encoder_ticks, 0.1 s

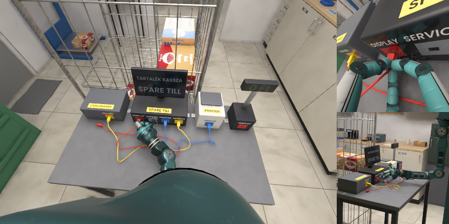R joints -23 -9 96 115 -42 48, 442 284 48, 62 67 -40, 2 -53 -85, 4, tips 0 -11 152, 4 3 150, -13 8 153. Torso joints 639. Base. Head 17 54. Camera 96 20 725, 56 17 -81, 29 -96 0
1791,1946,3135,3351,1568,2599,4,0,-11,152,4,3,150,-13,8,153,639,0,0,2048,2243,2667

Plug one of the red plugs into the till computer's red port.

1787,1961,3091,3408,1550,2518,0,0,-6,150,2,1,149,-4,2,149,639,0,0,2048,2244,2667
